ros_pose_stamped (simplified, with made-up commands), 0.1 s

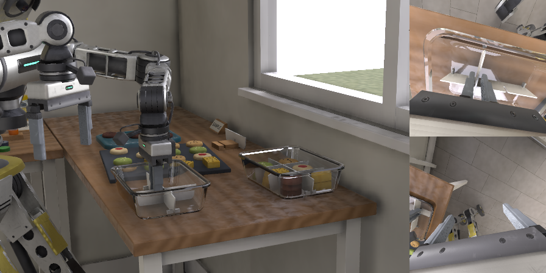R 360 -355 1000, 1 0 -100, -28 -96 0, 110. L 432 -55 825, 0 0 -100, -56 83 0, 15. Base. Camera 878 -1380 1268, -23 95 -22, 97 24 -3
right_pose: {position: {x: 0.3602, y: -0.3553, z: 1.0000}, orientation: {x: 0.990, y: -0.143, z: 0.003, w: 0.000}}
right_gripper: {position: 0.1100}
left_pose: {position: {x: 0.4317, y: -0.0546, z: 0.8245}, orientation: {x: 0.294, y: -0.956, z: -0.002, w: 0.001}}
left_gripper: {position: 0.0152}
base: {forward: 0.0000, left: 0.0000, turn_left: 0.000}

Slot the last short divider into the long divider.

right_pose: {position: {x: 0.3601, y: -0.3553, z: 1.0000}, orientation: {x: 0.990, y: -0.143, z: 0.003, w: 0.000}}
left_pose: {position: {x: 0.4323, y: -0.0501, z: 0.8583}, orientation: {x: 0.294, y: -0.956, z: -0.001, w: 0.001}}
base: {forward: 0.0002, left: 0.0001, turn_left: 0.000}
